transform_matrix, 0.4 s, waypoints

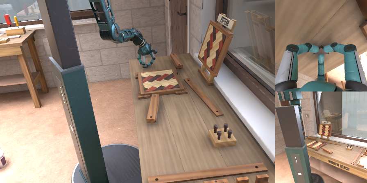R 427 175 806, 0 0 -100, -98 22 0, 16, tips 0 -16 137, 14 8 137, -15 8 137. Base. Camera -354 -1180 1479, 40 78 -48, 86 -50 -10
matrix: -0.217 -0.976 0.002 0.427 -0.976 0.217 0.000 0.175 -0.001 -0.002 -1.000 0.806; gripper: 0.016; thumb: 0.000 -0.016 0.137; index: 0.014 0.008 0.137; middle: -0.015 0.008 0.137
base: 0.000 0.000 0.000

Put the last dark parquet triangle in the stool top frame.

matrix: -0.247 -0.969 0.002 0.426 -0.969 0.247 0.000 0.173 -0.001 -0.002 -1.000 0.817; gripper: 0.001; thumb: 0.000 -0.014 0.135; index: 0.013 0.008 0.136; middle: -0.012 0.006 0.135
